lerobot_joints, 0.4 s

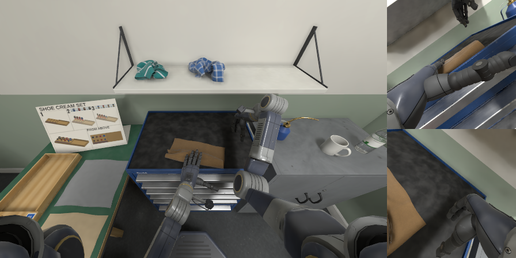R joints -2 46 19 83 6 -104 -19, 570 -218 1062, -17 14 -97, 97 20 -14, 63, tips 15 -18 121, 21 60 125, 4 60 125, -14 107 122, -28 103 103. L joints 24 -27 -49 105 -42 -21 29, 411 -16 923, 47 -18 -87, -86 15 -49, 96, tips 122 -3 32, 27 -144 97, 4 -154 101, -17 -145 97, -40 -123 85. Torso joints 687. Base. Head 0 46. Camera 113 -1 1549, 70 0 -72, 0 -100 0
{"right_j1.pos": -2.1, "right_j2.pos": 46.2, "right_j3.pos": 18.6, "right_j4.pos": 82.7, "right_j5.pos": 6.5, "right_j6.pos": -104.0, "right_j7.pos": -18.8, "right_grip.pos": 66, "right_thumb_x.pos": 14.6, "right_thumb_y.pos": -18.4, "right_thumb_z.pos": 120.6, "right_index_x.pos": 21.0, "right_index_y.pos": 59.7, "right_index_z.pos": 125.3, "right_middle_x.pos": 4.1, "right_middle_y.pos": 59.6, "right_middle_z.pos": 125.2, "right_ring_x.pos": -13.9, "right_ring_y.pos": 106.5, "right_ring_z.pos": 122.1, "right_little_x.pos": -27.7, "right_little_y.pos": 103.4, "right_little_z.pos": 102.8, "left_j1.pos": 24.0, "left_j2.pos": -26.7, "left_j3.pos": -49.1, "left_j4.pos": 104.6, "left_j5.pos": -41.6, "left_j6.pos": -21.4, "left_j7.pos": 28.9, "left_grip.pos": 100, "left_thumb_x.pos": 122.2, "left_thumb_y.pos": -2.8, "left_thumb_z.pos": 31.8, "left_index_x.pos": 26.8, "left_index_y.pos": -144.0, "left_index_z.pos": 96.6, "left_middle_x.pos": 4.5, "left_middle_y.pos": -154.4, "left_middle_z.pos": 101.2, "left_ring_x.pos": -17.3, "left_ring_y.pos": -145.4, "left_ring_z.pos": 97.0, "left_little_x.pos": -40.1, "left_little_y.pos": -123.1, "left_little_z.pos": 84.6, "t1.pos": 686.7, "forward.pos": 0.0, "left.pos": 0.0, "turn_left.pos": 0.0, "pan.pos": 0.1, "tilt.pos": 45.7}

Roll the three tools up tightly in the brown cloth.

{"right_j1.pos": -2.0, "right_j2.pos": 46.2, "right_j3.pos": 18.6, "right_j4.pos": 82.7, "right_j5.pos": 6.5, "right_j6.pos": -104.0, "right_j7.pos": -18.8, "right_grip.pos": 66, "right_thumb_x.pos": 14.4, "right_thumb_y.pos": -18.8, "right_thumb_z.pos": 120.9, "right_index_x.pos": 21.4, "right_index_y.pos": 59.4, "right_index_z.pos": 125.6, "right_middle_x.pos": 4.4, "right_middle_y.pos": 59.5, "right_middle_z.pos": 125.6, "right_ring_x.pos": -14.1, "right_ring_y.pos": 106.0, "right_ring_z.pos": 121.7, "right_little_x.pos": -27.9, "right_little_y.pos": 104.4, "right_little_z.pos": 102.2, "left_j1.pos": 26.4, "left_j2.pos": -22.6, "left_j3.pos": -52.6, "left_j4.pos": 102.5, "left_j5.pos": -40.2, "left_j6.pos": -24.2, "left_j7.pos": 30.1, "left_grip.pos": 100, "left_thumb_x.pos": 122.3, "left_thumb_y.pos": -2.7, "left_thumb_z.pos": 32.4, "left_index_x.pos": 27.0, "left_index_y.pos": -146.1, "left_index_z.pos": 93.4, "left_middle_x.pos": 4.4, "left_middle_y.pos": -155.9, "left_middle_z.pos": 98.9, "left_ring_x.pos": -17.3, "left_ring_y.pos": -145.1, "left_ring_z.pos": 97.5, "left_little_x.pos": -39.5, "left_little_y.pos": -123.0, "left_little_z.pos": 84.6, "t1.pos": 686.5, "forward.pos": -0.1, "left.pos": 0.0, "turn_left.pos": 0.0, "pan.pos": 0.2, "tilt.pos": 45.7}
